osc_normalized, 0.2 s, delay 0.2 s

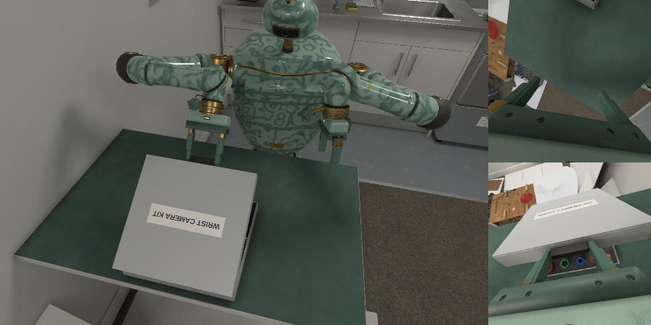R 538 -205 231, 65 -7 -76, -10 -99 0, 70. L 468 139 218, 26 3 -96, -95 -13 -27, 110. Base. Camera 1137 -24 798, -72 -8 -69, -13 99 1

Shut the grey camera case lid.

[-0.042, 0.000, -0.076, -0.002, 0.028, 0.014, -0.14, 0.000, 0.000, 0.000, 0.000, 0.000, 0.000, -1.00, 0.000, 0.000, 0.000]
